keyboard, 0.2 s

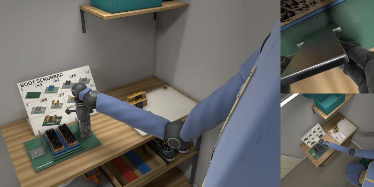R -292 866 1042, 0 100 5, -13 -5 99, 16, tips 0 -19 175, 15 19 177, -15 20 177. Base. Camera 901, 0 52 86, 100 -1 0

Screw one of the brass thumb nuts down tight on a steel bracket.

> r1 s1 thumb 0 -23 10 index 0 19 6 middle 0 21 7
